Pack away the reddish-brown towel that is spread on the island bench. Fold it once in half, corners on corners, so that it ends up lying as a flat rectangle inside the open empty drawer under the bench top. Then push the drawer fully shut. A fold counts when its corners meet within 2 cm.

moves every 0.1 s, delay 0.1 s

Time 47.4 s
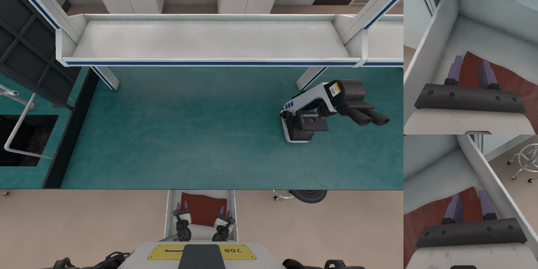C568 R538741216529561574593500463035e575651166 L469740225487560579599500516036e419654178 E500569

hold
hold
R497495497500498500487 L500494499
R493489493499495500474 L500487497
R488481487498491500500 L500477493
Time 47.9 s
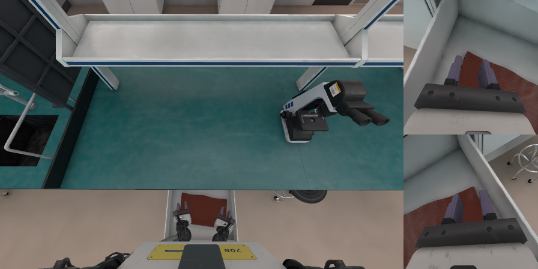C568 R537740216528561574593500464035e576650165 L469739225487560579599499516036e419654177 E500569

R485474483497488500465 L500469490
R481467478496485501500 L499461489e478487486
R479463474496484501500 L498456488e476485486
R480466469496485501500 L494457487500501501500
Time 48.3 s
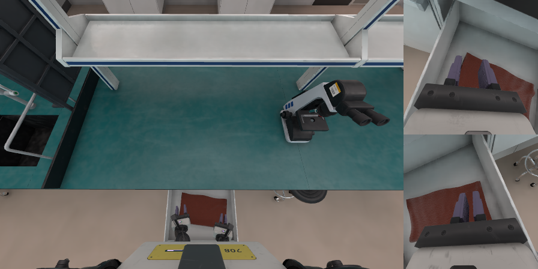C568 R531729209515564575598499480008e583645159 L469727221487560579599499516036e411649172 E500569

R482473464497488501500 L488462485500503501500
R486483458498492500500 L480469483500505500500
R489491453498495500500 L473475482500507500500
R492496449498498500500 L468480482500508500500
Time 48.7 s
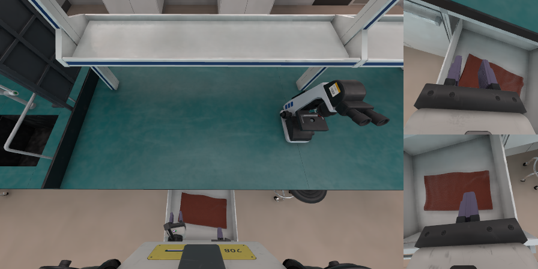C568 R523717194502568573600500498000e588638151 L464711215490561579599500513036e399641167 E500569

R494499448 L466482482500508500500
R494501447499500500500 L466483482500508500500
R494502448498500500500 L466484483500509500500
R494507452 L465485488501509500500
